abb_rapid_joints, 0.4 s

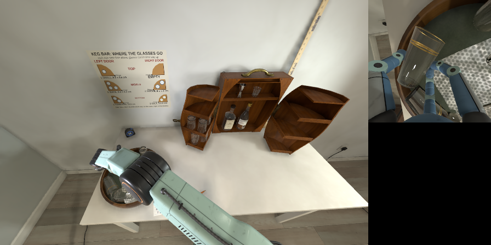R joints -55 69 53 152 -40 20, 456 587 56, 36 12 -93, -54 -78 -31, 36, tips 0 -60 147, 7 5 147, -8 5 147. Torso joints 306. Base. Head -3 43. Camera 53 207 784, 73 -4 -68, -5 -100 0
MoveAbsJ [-55.2,68.5,53.2,152.3,-39.8,20.2], vmax, fine, tool0;
g_MoveTo 36.1;
Set_thumb [0.0,-60.0,147.5];
Set_index [7.1,5.4,147.4];
Set_middle [-7.7,5.1,147.5];
Set_torso [305.7];
Set_base [0.0,0.0,0.0];
Set_head [-2.8,42.9];

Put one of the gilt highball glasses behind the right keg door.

MoveAbsJ [-55.2,58.7,64.3,150.7,-45.4,12.2], vmax, fine, tool0;
g_MoveTo 21.6;
Set_thumb [0.0,-33.9,145.9];
Set_index [0.7,-8.7,140.9];
Set_middle [-1.6,-8.0,141.2];
Set_base [-0.1,0.0,0.0];
